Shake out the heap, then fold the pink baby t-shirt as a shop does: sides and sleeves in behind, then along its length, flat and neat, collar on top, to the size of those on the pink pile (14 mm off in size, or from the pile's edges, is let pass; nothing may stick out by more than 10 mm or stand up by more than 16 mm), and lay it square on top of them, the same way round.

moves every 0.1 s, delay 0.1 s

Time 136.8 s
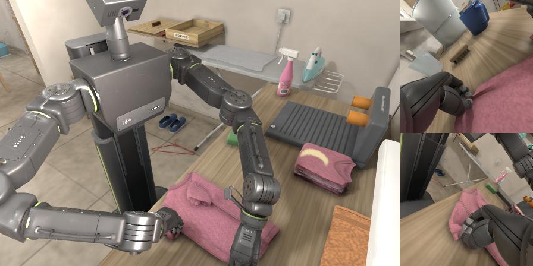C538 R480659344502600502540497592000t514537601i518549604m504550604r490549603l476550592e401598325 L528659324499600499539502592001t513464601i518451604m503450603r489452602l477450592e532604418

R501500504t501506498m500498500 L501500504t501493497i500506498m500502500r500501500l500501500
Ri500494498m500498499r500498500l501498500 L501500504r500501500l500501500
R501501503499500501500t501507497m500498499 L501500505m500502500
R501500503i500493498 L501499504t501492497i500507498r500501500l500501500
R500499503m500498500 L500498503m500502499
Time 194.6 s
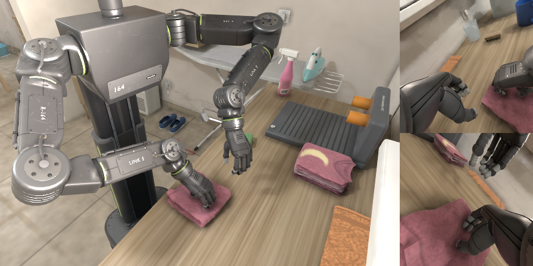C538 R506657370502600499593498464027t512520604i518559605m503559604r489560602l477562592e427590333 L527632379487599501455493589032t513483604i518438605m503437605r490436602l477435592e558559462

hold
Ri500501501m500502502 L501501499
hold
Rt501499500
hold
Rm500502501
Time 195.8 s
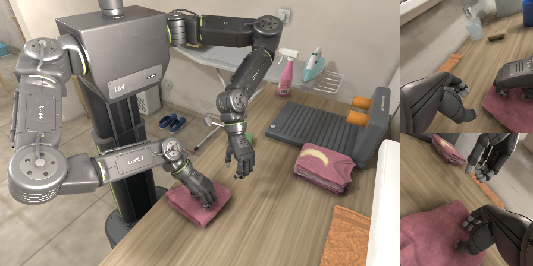C538 R506654369501600501593499463032t513517605i518562606m503562606r489561602l477562592e426588332 L528634377484599499452493587033t513483604i518438605m503438605r490437602l477435592e557561461

R498472489506502502500m500500499r500501500l500502500 L497507494
R499472489505502502500t499500500i500499500m500499499 L497507494500498501500
R499476490504501501500r500501500 L498507495
R500480493503501501500e497484494 L499505496
R499487496 L499503498499499500500
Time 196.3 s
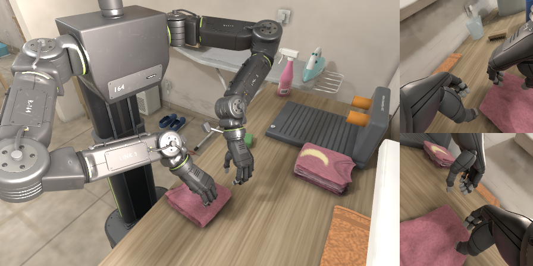C538 R505644364499600508592504461033t513516605i518562606m503563605r489562602l477564592e423581329 L528637374483599499450493586033t513483604i518438605m503438605r490437602l477435592e557563458

R499493498
R499497499501500500500
L499500501
L499500501500500500500
hold
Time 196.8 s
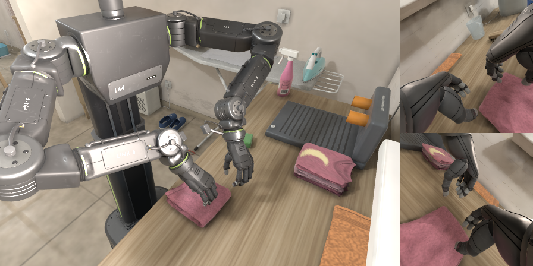C538 R505641363499599510592505461033t513516605i518562606m503563605r489563602l477564592e422579328 L527638374483599498449493586033t513483604i518438605m503438605r490437602l477435592e557565457

hold
R500500499 L499501500
R502501496501501501500 L498503499501500501500
R503504492502501502500 L498506498502500501500
R505506488504501502500 L497509496503499501500
R506508485505501503500 L496512495503499502500
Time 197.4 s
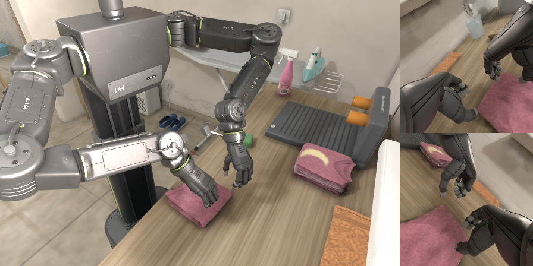C538 R506642361498599512592507460033t513516605i518562606m503563605r489563602l477564592e422578328 L527639373482598499449492586033t513483604i518438605m503438605r490437602l477435592e556565456

R507509483505501503500 L496515494503499502500e495505485
R507509482505501503500 L496516495503499502500
R506510484504501503500 L496517495503499502500
R505511487504501502500 L497516497503499501500
R503512491 L498516498502500501500
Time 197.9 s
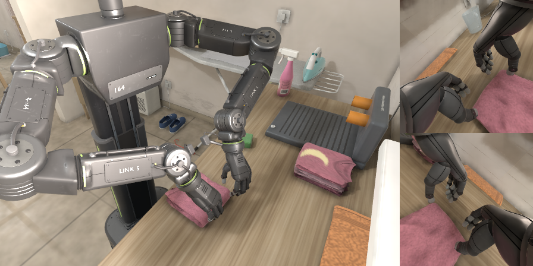C538 R509646355493598519591514460033t513516605i518562606m503563605r489563602l477564592e423578328 L526645371479598503448486584033t513483604i518438605m503438605r490437602l477435592e555567451

R502512495 L498515499
R500513498m500499500 L499515500l500501500
R500513500 L499515501500500500500
R499514501 L499515501
R499514501 L499514501
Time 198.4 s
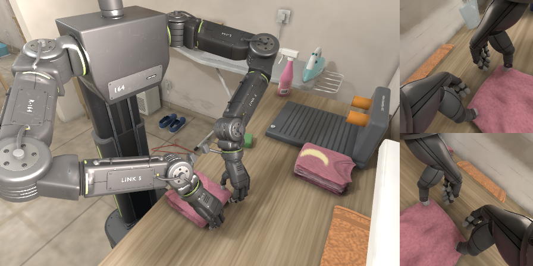C538 R510652353493598520590515460033t513516605i518562606m503562605r489563602l477564592e424581329 L525652370479598505448484584033t513483604i518438605m503438605r490437602l477436592e554571449

R499513501 L499512501
R499511501500500500500 L499510501
R499509501 L499508501
R499507501 L498507502
R499506501 L499506501
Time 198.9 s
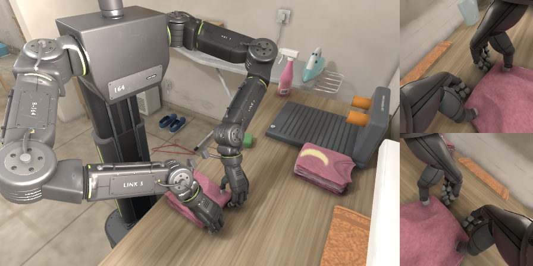C538 R510657353492598521590515460033t513516605i518562606m503562605r489563602l477564592e424584330 L525657370479598505448484584033t513483604i518438605m503438605r490437602l477436592e553575449

R499504501 L499504501
R499503501 L499503501
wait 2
Lr500501500
R499501501t500502500i500498500m500499500r500498500l500498500 Lt500498501i500502500m500502501r500502500l500502500
R498501501t500505499i500496499r500493500l500493500 L499502502t500496499i500503499m500501500r500506500l500506500
R497501502t501511498i499494499m500498500e501497499 L498502503t500490498i500506499m500502500r500506500
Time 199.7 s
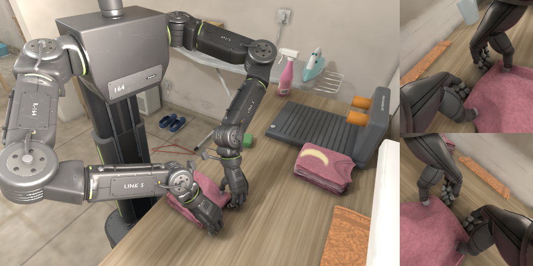C538 R510658353493598520590515460032t513517605i518561606m503562605r489562602l477564592e425585330 L525658370479598505448485584033t513483604i518438605m503438605r490438602l477436592e552576448

R497501502t501516496i499492498m500496499r500495500 Lt501484496i500509498m500504499r500505500l500505500e500499499
R497501502t501516496i500492498m500495499 L498502504t500488498i500506499
R497501501t501512496i500493498m500495499r500498500l500498500 Lt501487497i500507499m500504500r500503500l500502500
R497500501t500509498i500495499m500496500r500497500l500497500 L498501503t500490497i500506499m500504499r500503500l500503500
R497500502m500497500r500497500l500497500 L498501503t500491497i500506499m500504500r500503500l500503500
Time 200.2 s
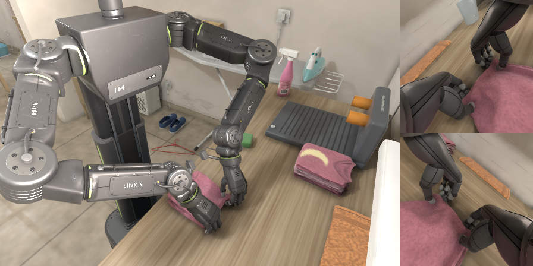C538 R509658353493598520590515460009t514532601i518552603m503556604r489555602l476557592e424584330 L525658371479598505448485584013t514471602i518446604m504443604r490445602l477443592e553576449

R497500502t500506499i500495499m500497500r500497500l500497500 L498500503t500492498i500506499m500504500r500503500l500504500
R497500502t500506498i500493499m500497500r500497500l501497500 L498500503t500492498m500503500r500503500
R497499502t500507498m500497500r500497500l501497500 L498499503i499506498m500503499r500503500l500503500
R497499502i500492498m500496499r500497500l500497500 L498499504t500491497i499508498m500504499r500503500l500503500
R497499502t500508497r500497500 L498499504
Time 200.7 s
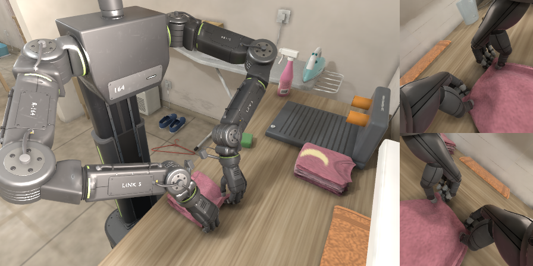C538 R508658354493598520590515460005t514534602i518551604m503553604r489551602l477552592e424584329 L524658372479598505448485584006t514466602i518449604m503447604r490449602l477448592e553576449

R497499502t500509497i499492498m500496499l500498500
Rr500498499 L499499503t500491497i500508498r500502500l500501500
R498499501r500498499 L499499502i500509497m500504499
Rt500510496i500491497m501496499r500498500l500498500 Lt500490496r500502500l500501500
Rr500498500 Ll500501500
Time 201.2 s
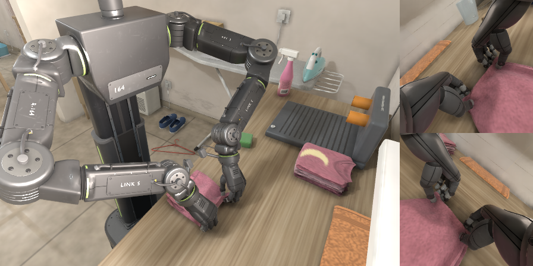C538 R507658354493598520590515460004t514534602i517551605m503551604r489548602l477549592e423584329 L524658373479598505448485584005t514466602i518449605m503449604r490452603l477451592e553576450

hold
Rt500511496i499491497m500496499
R499499501r500498500 L499499501t500489496i499509497r500501499l500501500
Ri499490497 Lm500504499
Rl500499500
Li500510497r500501500
Rt500512495m500496498r501498499 Lt500491497i500509498
Rl500499500 Lt499496499i500506499m500502500r500502500l500501500
Lt499497500
Rm500496499 Lt499495498i499507498m501503499r500502500l500502500
Lt500492497i499508497
R499499501 L500499501t500489496i499509497m500504499r500502500
R499497501i499489496 L500498501t500487495i500510496m500505498
